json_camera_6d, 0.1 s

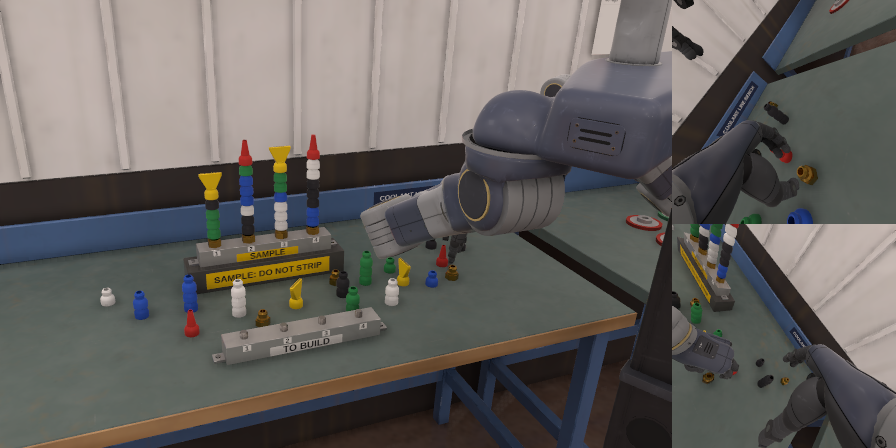R 390 -127 1441, -2 92 40, -74 -28 61, 96, tips 15 -12 123, 24 105 124, 6 106 125, -10 40 66, -21 39 60. L 287 69 1453, -8 86 50, -34 45 -83, 38, tips 15 -20 124, 23 -73 125, 6 -73 125, -10 -40 66, -22 -39 60. Base. Camera 1555, 2 -92 -40
{"right": {"position": [0.390, -0.127, 1.441], "rotation": [-0.673, 0.279, -0.685, -0.740, -0.281, 0.612], "gripper": 0.096, "thumb": [0.015, -0.012, 0.123], "index": [0.024, 0.105, 0.124], "middle": [0.006, 0.106, 0.125], "ring": [-0.010, 0.040, 0.066], "little": [-0.021, 0.039, 0.060]}, "left": {"position": [0.287, 0.069, 1.453], "rotation": [0.939, 0.231, -0.255, -0.336, 0.453, -0.826], "gripper": 0.038, "thumb": [0.015, -0.020, 0.124], "index": [0.023, -0.073, 0.125], "middle": [0.006, -0.073, 0.125], "ring": [-0.010, -0.040, 0.066], "little": [-0.022, -0.039, 0.060]}, "base": [0.000, 0.000, 0.000]}

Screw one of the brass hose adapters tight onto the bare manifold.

{"right": {"position": [0.390, -0.127, 1.442], "rotation": [-0.672, 0.280, -0.685, -0.740, -0.281, 0.611], "gripper": 0.096, "thumb": [0.015, -0.012, 0.123], "index": [0.024, 0.106, 0.124], "middle": [0.005, 0.106, 0.125], "ring": [-0.010, 0.040, 0.066], "little": [-0.021, 0.039, 0.060]}, "left": {"position": [0.287, 0.071, 1.454], "rotation": [0.939, 0.230, -0.254, -0.335, 0.455, -0.825], "gripper": 0.038, "thumb": [0.015, -0.020, 0.124], "index": [0.023, -0.074, 0.125], "middle": [0.006, -0.074, 0.125], "ring": [-0.010, -0.040, 0.066], "little": [-0.021, -0.039, 0.060]}, "base": [0.000, 0.000, 0.000]}
